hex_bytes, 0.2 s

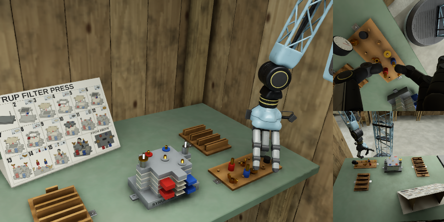R 356 522 874, -1 100 -1, -11 -1 -99, 28, tips 0 -27 158, 30 125 157, 0 25 160, -30 125 157. Base. Camera 1481, 2 40 91, 100 -6 0

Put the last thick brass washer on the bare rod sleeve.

8067FB8B0800800800D05800800800800800800800800800800800800800800800
